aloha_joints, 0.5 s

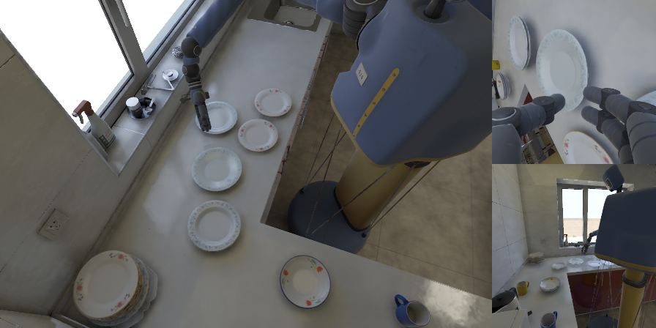R joints 77 69 -102 101 -44 28 -146, 664 -351 134, -1 69 -72, 0 -72 -69, 22, tips 0 -23 176, 15 21 178, -15 21 178. Torso joints 861. Base. Camera 716 551 1253, -13 -50 -86, -96 29 -2
[1.347, 1.213, -1.787, 1.768, -0.761, 0.496, -2.547, 0.14, 0.000, -0.023, 0.176, 0.015, 0.021, 0.178, -0.015, 0.021, 0.178, 0.861, 0.000, 0.000, 0.000]

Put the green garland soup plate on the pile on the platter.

[1.289, 1.165, -1.790, 1.746, -0.707, 0.460, -2.542, 0.15, 0.000, -0.023, 0.176, 0.015, 0.022, 0.178, -0.015, 0.022, 0.178, 0.860, 0.000, 0.000, 0.001]
